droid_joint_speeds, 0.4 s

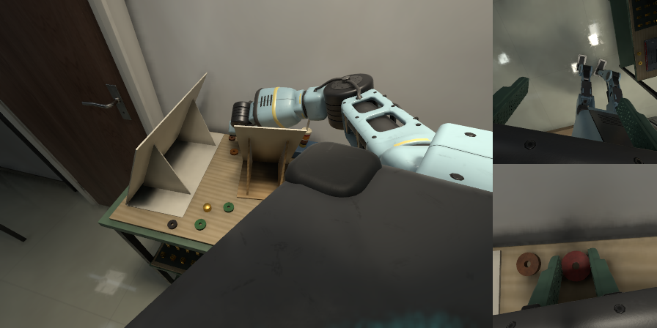R joints 97 56 -107 75 -125 59 88, 582 -537 30, 34 -42 -84, -78 -62 0, 33. L joints 151 59 -91 131 -47 102 -103, 260 240 388, 0 0 -100, 0 -100 0, 110. Torso joints 483. Base. Head -46 46. Camera 114 -58 557, 49 -50 -71, -72 -70 0

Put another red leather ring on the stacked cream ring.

[0.29, 0.33, -0.04, 0.47, 0.01, 0.32, 0.11, 0.72, 0.01, 0.00, 0.01, 0.00, 0.01, 0.00, 0.00, 0.00, -0.002, 0.000, 0.000, 0.000, 0.00, 0.00]
